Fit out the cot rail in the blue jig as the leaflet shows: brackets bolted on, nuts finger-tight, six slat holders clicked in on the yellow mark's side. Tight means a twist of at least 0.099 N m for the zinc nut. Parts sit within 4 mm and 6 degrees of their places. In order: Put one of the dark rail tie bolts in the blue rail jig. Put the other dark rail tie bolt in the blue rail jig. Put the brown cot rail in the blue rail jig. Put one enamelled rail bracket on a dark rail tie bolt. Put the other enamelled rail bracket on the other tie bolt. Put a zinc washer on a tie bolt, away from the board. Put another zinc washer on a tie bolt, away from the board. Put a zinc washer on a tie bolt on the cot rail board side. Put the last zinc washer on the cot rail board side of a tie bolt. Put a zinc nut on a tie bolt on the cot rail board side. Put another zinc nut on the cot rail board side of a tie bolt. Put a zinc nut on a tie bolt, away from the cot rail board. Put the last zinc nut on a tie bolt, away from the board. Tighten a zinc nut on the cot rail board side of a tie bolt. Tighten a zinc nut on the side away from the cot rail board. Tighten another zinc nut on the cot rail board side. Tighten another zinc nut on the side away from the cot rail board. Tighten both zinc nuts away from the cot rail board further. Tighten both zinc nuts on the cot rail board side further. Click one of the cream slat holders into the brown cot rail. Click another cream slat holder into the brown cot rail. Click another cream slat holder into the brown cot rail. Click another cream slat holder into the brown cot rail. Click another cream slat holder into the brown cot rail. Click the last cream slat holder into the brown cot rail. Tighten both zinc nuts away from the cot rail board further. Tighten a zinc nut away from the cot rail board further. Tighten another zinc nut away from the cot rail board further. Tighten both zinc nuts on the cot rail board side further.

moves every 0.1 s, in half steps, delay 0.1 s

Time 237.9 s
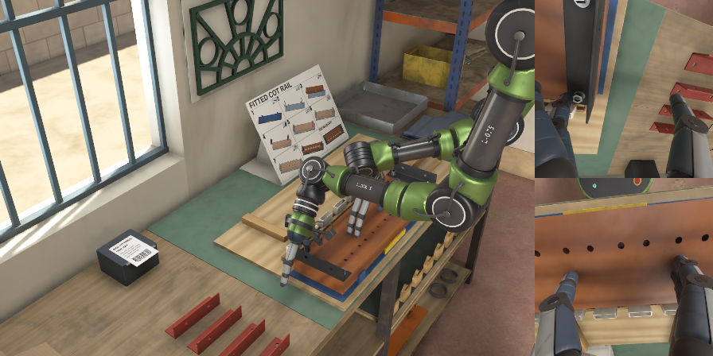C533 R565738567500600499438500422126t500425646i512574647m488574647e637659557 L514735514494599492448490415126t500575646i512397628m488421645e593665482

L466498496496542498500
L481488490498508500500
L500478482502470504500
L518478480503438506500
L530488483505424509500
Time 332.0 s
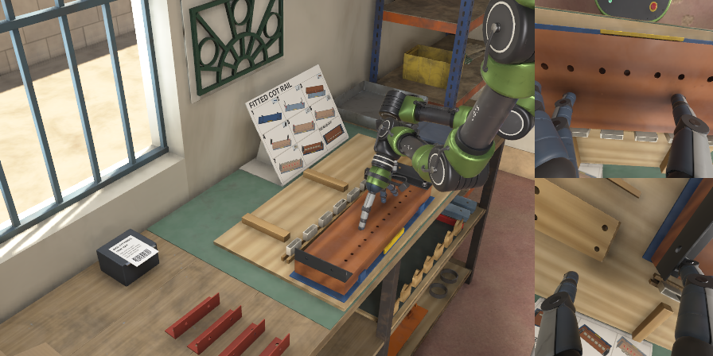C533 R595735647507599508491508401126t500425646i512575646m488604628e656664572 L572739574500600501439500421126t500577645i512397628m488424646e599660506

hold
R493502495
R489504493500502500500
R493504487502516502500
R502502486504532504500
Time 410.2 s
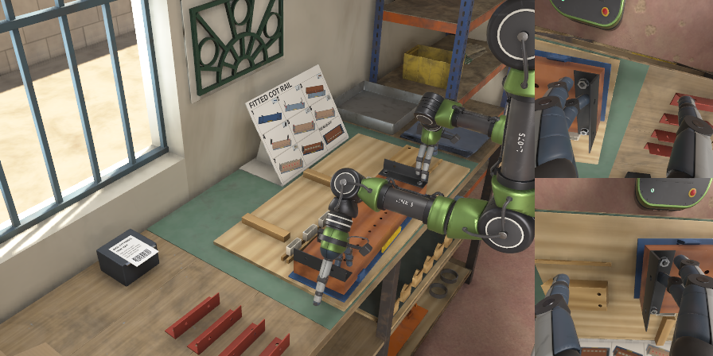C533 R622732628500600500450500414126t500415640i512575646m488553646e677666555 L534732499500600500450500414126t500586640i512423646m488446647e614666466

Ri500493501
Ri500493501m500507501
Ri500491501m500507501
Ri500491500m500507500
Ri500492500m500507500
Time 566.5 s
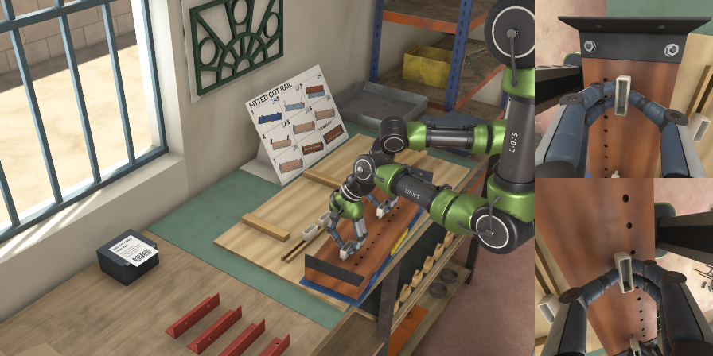C533 R577733574522597486577474441010t500487643i512514647m488515646e663666560 L546733530503598478419515556010t500512643i512485646m488485647e611666465

R502480498 L502480498
R502474498 L502474500
R504480498 L502480498
L504488498
hold
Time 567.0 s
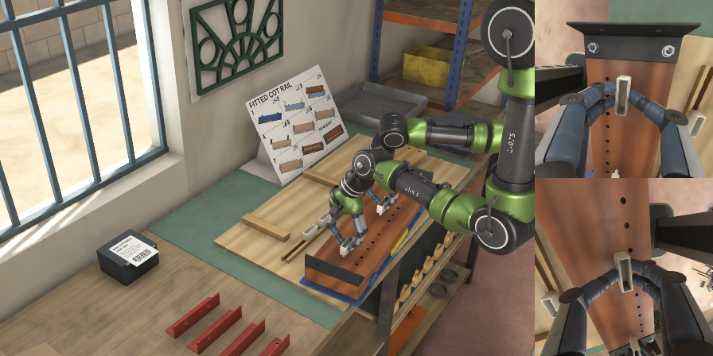C533 R577730574522596486577474441010t500487643i512514647m488514646e664666560 L546730530504597478419516556010t500512643i512485646m488485647e611666464

hold
hold
hold
hold
R504506496 L504506496
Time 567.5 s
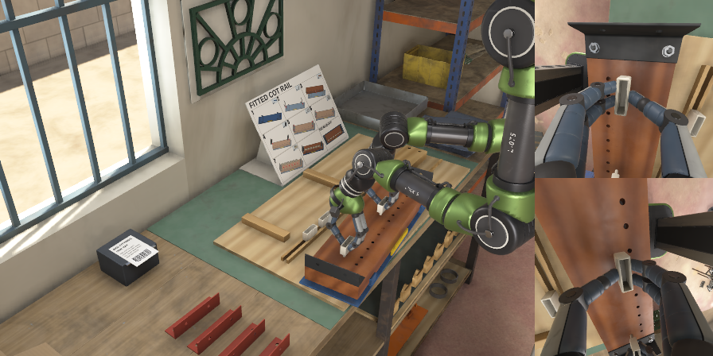C533 R577730574523596486577474441010t500487643i512514647m488514646e664666560 L546730530504597478419516556010t500512643i512485646m488485647e611666464

R506512497 L504512496502500500500
R506514497 L504516496
R504512498 L502514498
R502512498 L502512500
R502514500 L502514500
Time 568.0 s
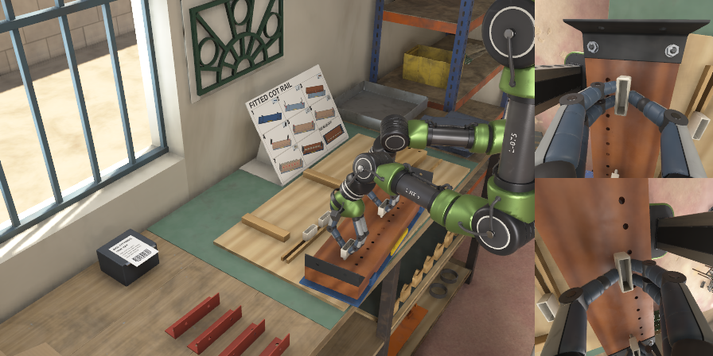C533 R578732574523596486577474441010t500487643i512514647m488514646e664666560 L547732529504598479419516556010t500512643i512485646m488485647e612666464

R500516500 L502514500
R502516500 L502516498
R502516498
hold
hold
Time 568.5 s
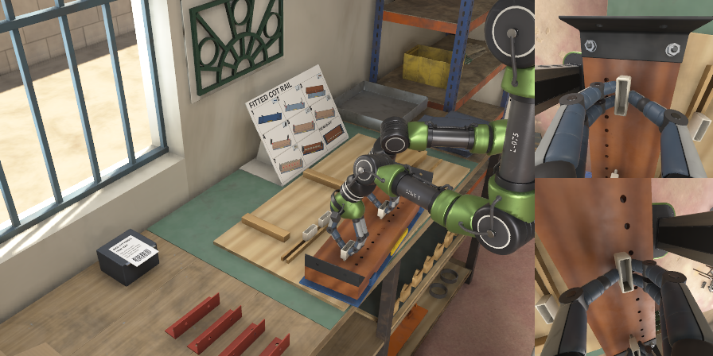C533 R578733574522597486577474441010t500487643i512514647m488515646e664665560 L547733529503598479419515557010t500512643i512485646m488485647e611666464

R502500500 L500502498
R502488498 L500488498
R502480498 L500480498
R500474498 L502476498
R502480498 L504480498
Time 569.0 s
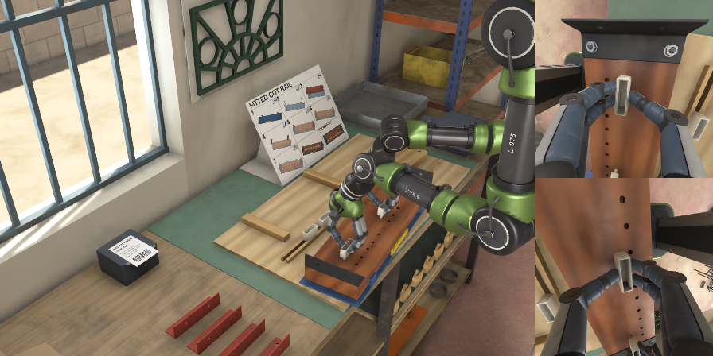C533 R578732574523596486577474441010t500487643i512514647m488515646e664666560 L546732530504598479419516556010t500512643i512485646m488485647e611666464

R504488498
hold
hold
hold
hold
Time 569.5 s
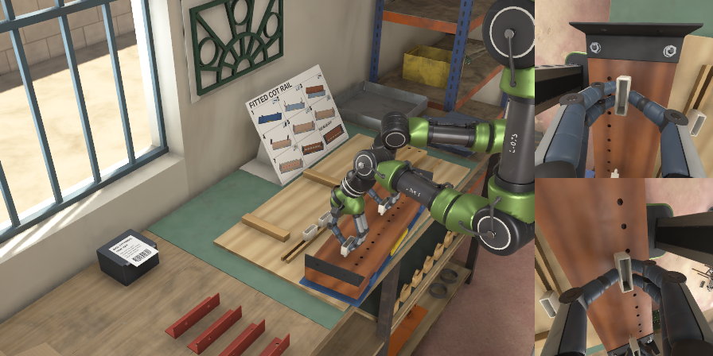C533 R578730574523596486577474441010t500487643i512514647m488515646e664666560 L547730529504598479419515556010t500512643i512485646m488485647e612666463

hold
R502506500500500502500 L502506498500498498500
R502514502500498504500 L502512500
R502516502 L500514502
R502514502 L500512502
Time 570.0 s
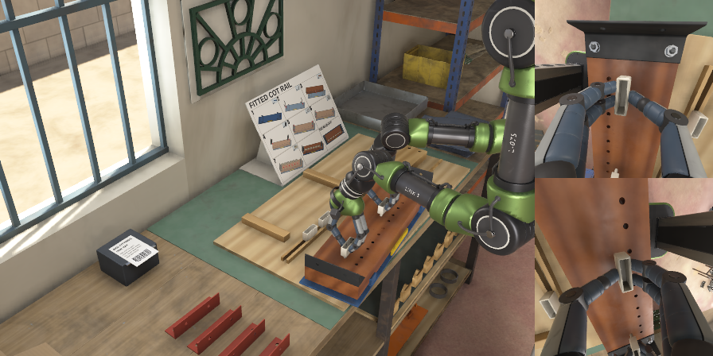C533 R578731574522597486577474442010t500487643i512514647m488515646e665666560 L547731529505598479419516556010t500512643i512485646m488485647e612666464

R502512500 L500512500
R502514500 L502514498
R502516498 L502516498502500500500
R502516498 L502516500
R502516498
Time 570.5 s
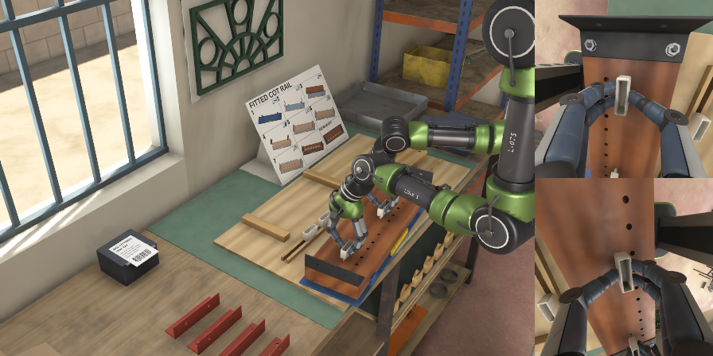C533 R578733574521597486578475442010t500487643i512514647m488515646e665666560 L546733530505598479419516556010t500512643i512485646m488485647e611666464

hold
hold
R502502498 L500502498
R502488498 L502488498
R502480498 L500480498
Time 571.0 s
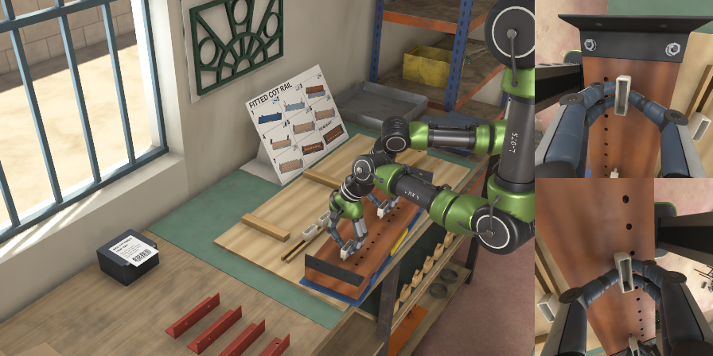C533 R578733574521597486578475442010t500487643i512514647m488515646e664666560 L547733530505598479419516556010t500512643i512485646m488485647e611666465

R502474500 L502474500
R504480498 L502480498
hold
hold
hold
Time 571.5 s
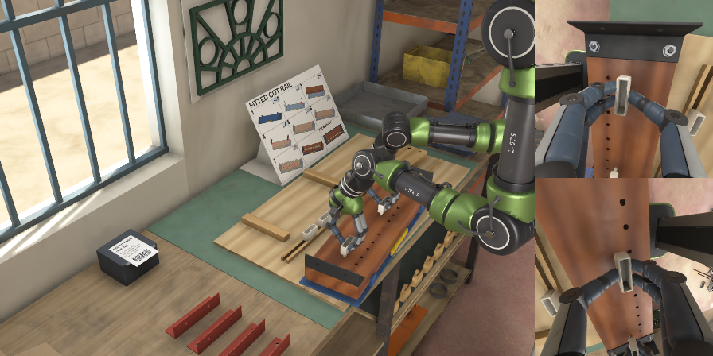C533 R578730574521597486578475442010t500487643i512514647m488515646e665666560 L546730530505598480419516556010t500512643i512485646m488485647e612666464

hold
hold
hold
R500506498498500500500 L502506498
R498512496 L500512496498500500500
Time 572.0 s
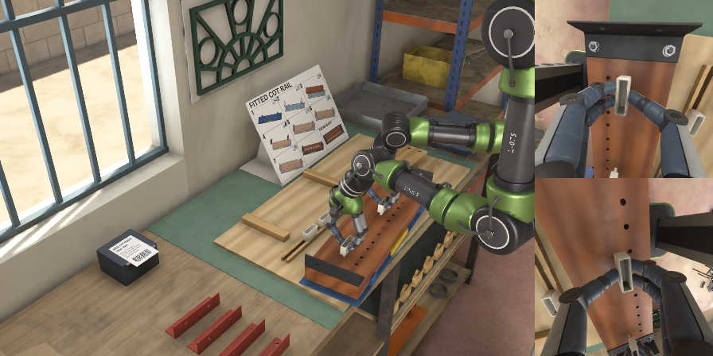C533 R578730574521597486578475442010t500487643i512514647m488515646e665666560 L546730530505598479419516556010t500512643i512485646m488485647e611666464

R498516496496500500500 L500514496
R498514498 L500512498
R500512500 L500512500
R502514500 L502514500
R504516498 L502514500
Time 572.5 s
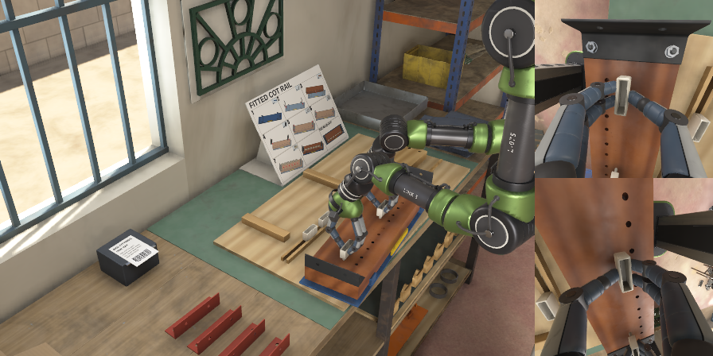C533 R577733574522596484577473443010t500487643i512514647m488515646e664666560 L546733529505597478419517556010t500512643i512485646m488485647e611666464

R504516498 L502516498
L502516498
hold
R502516500 L502514498500500498500
hold
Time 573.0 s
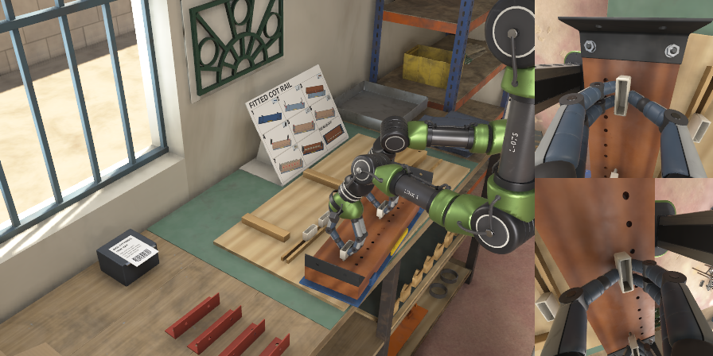C533 R577733574521597484578474443010t500487643i512514647m488515646e664666560 L546733529505598479419516556010t500512642i512484646m488485647e611666465

hold
hold
R504502498 L502502498
R504488498 L502488498
R504480498 L502480498
R502474500 L502474500
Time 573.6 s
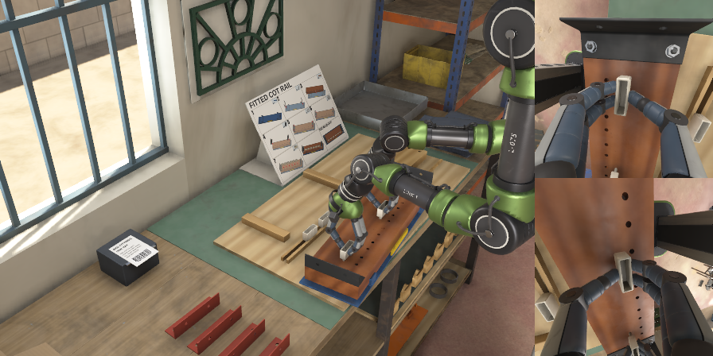C533 R577733574522596484577473443010t500487643i512514647m488515647e664666560 L546733529506598479419517556010t500512643i512485646m488485647e611666465

R504480498
hold
L502496498
hold
hold
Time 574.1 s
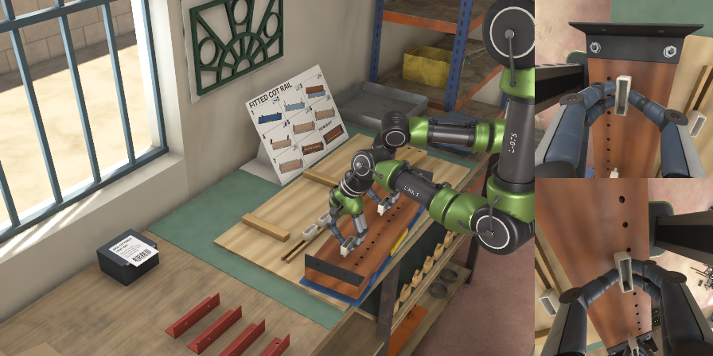C533 R578730574521596484578473443010t500487643i512514647m488515646e665666560 L546730529505598479419517556010t500512643i512485646m488485647e611666464

hold
hold
R502506502 L502506500
R502512504500502502500 L504512502500500498500
R502516504 L502514502
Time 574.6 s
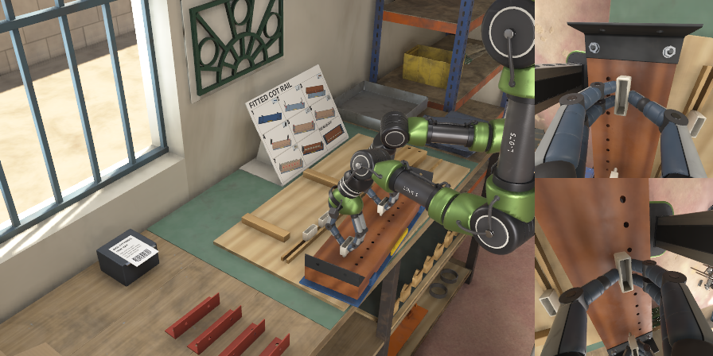C533 R577730574522596484577473443010t500487643i512514647m488515647e665666560 L546730529506598479419517556010t500512643i512485646m488485647e611666464

R500514502 L502512502
R502514500 L502512500
R502514500 L502514500
R502514498 L502516500
R502516498 L502516500
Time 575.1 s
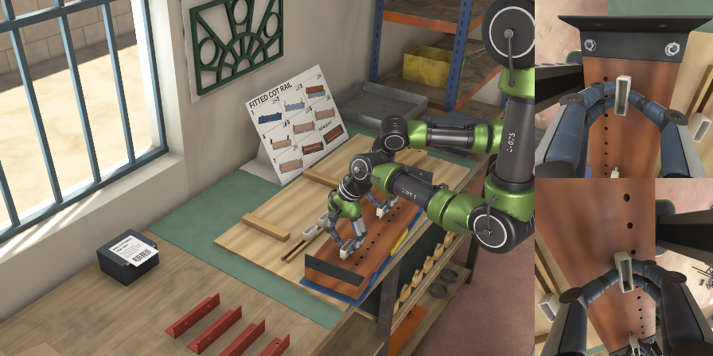C533 R577733574521596484577474442010t500487643i512514647m488515646e664666560 L546733530507597479419518556010t500512643i512484646m488485647e611666465

L502516498
R502516500
hold
hold
R502502498 L502502498
R502488498 L502488498
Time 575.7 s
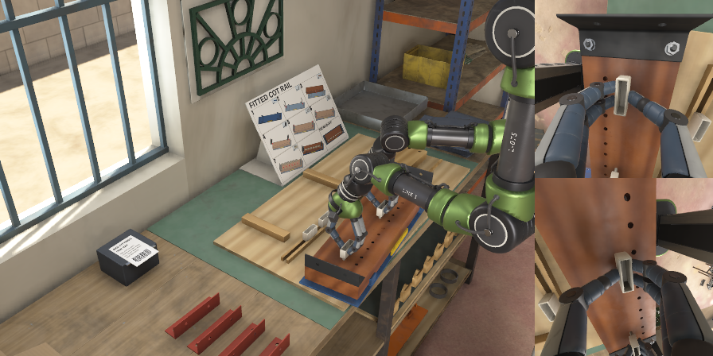C533 R577733574520597484577474442010t500488643i512515647m488515646e664666560 L546733530506598479419517556010t500512642i512484646m488485647e610666466

R502480498 L500480498
R502474500 L500474498
R504480498
hold
L504496498
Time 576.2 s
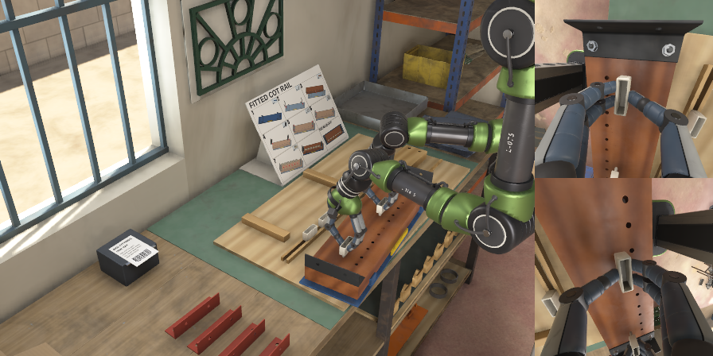C533 R577730575521596484577474442010t500487643i512514647m488515647e665666560 L546730530507597479419518556010t500512643i512484646m488485647e611666465

L502498500
hold
hold
hold
R504506496500498502500 L504506496
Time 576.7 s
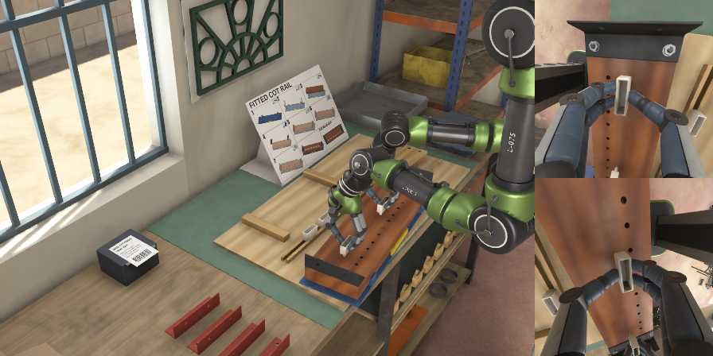C533 R577730574521596484577474442010t500487643i512514647m488515647e665666560 L546730530507597479419518556010t500512643i512484646m488485647e611666465

R509512493 L507512493498500502500
R509516493 L507514493
R506514497 L504512496
R502514498 L502512498
R500514500 L502514500
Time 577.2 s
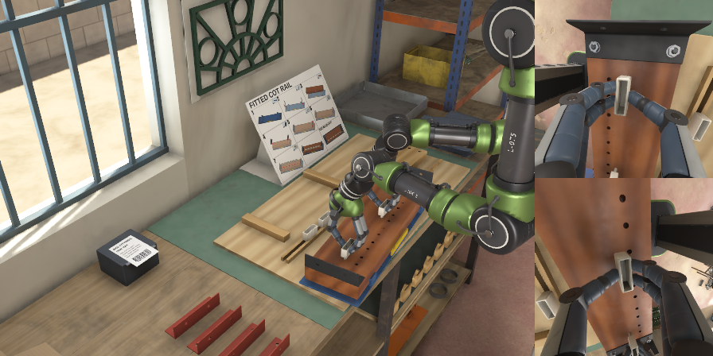C533 R578732574520597484578474443010t500487643i512514647m488515647e666666560 L547732529506597478419518556010t500512643i512484646m488485647e611666464

R500514500 L502516500
R502516500 L502516500
L502516498
R502516500
hold
